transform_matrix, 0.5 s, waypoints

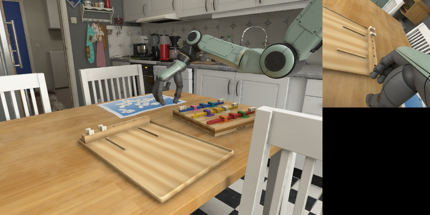R 658 -191 97, 2 -3 -100, 80 60 0, 36, tips 19 29 148, 31 84 150, 8 84 150, -13 48 79. Camera 376 633 321, 34 -90 -28, -94 -35 -2
matrix: -0.595 0.804 0.016 0.658 0.803 0.595 -0.029 -0.191 -0.032 -0.005 -0.999 0.097; gripper: 0.036; thumb: 0.019 0.029 0.148; index: 0.031 0.084 0.150; middle: 0.008 0.084 0.150; ring: -0.013 0.048 0.079

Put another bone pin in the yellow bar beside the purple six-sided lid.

matrix: -0.067 0.998 0.001 0.754 0.998 0.067 -0.011 -0.063 -0.011 0.001 -1.000 0.100
